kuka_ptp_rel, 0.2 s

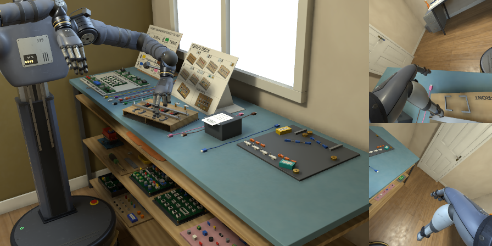R joints 113 8 -86 108 78 -96 99, 434 73 1168, 0 0 -100, 100 0 0, 96, tips 15 -12 123, 21 106 124, 4 106 125, -13 107 122, -28 104 102. L joints -36 67 29 111 96 -61 -49, 377 417 903, 1 0 -100, -65 76 0, 96, tips 15 12 123, 24 -104 125, 6 -106 125, -10 -40 66, -22 -39 59. Torso joints 727. Base. Camera 1841 -342 1544, -79 47 -40, 53 85 -5

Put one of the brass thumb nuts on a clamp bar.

R: PTP_REL {A1 -0.06, A2 -0.01, A3 -0.05, A4 -0.13, A5 -0.04, A6 0.06, A7 -0.11}
L: PTP_REL {A1 0.15, A2 0.14, A3 -0.24, A4 -0.14, A5 0.07, A6 0.09, A7 -0.02}
SET_base({forward 44.0, left 0.0, turn_left -0.05})
